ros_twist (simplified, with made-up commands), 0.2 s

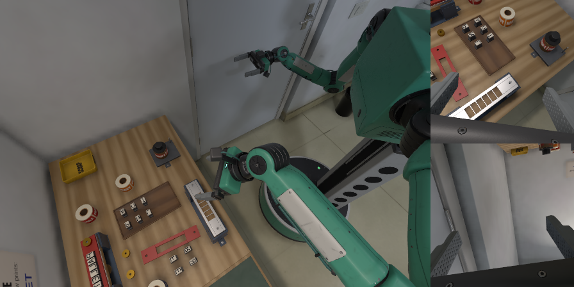R 580 -216 202, 80 59 -7, -60 80 -2, 110. L 579 414 285, 67 0 -74, 2 -100 1, 110. Base. Camera 501 644 823, 12 -54 -83, -97 -25 1

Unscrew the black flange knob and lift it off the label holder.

right_twist: {linear: {x: 0.000, y: 0.000, z: 0.000}, angular: {x: 0.00, y: 0.00, z: 0.00}}
right_gripper: {position: 0.110}
left_twist: {linear: {x: 0.000, y: 0.000, z: 0.000}, angular: {x: 0.00, y: 0.00, z: 0.00}}
left_gripper: {position: 0.110}
cmd_vel: {linear: {x: 0.191, y: 0.249}, angular: {z: -0.25}}
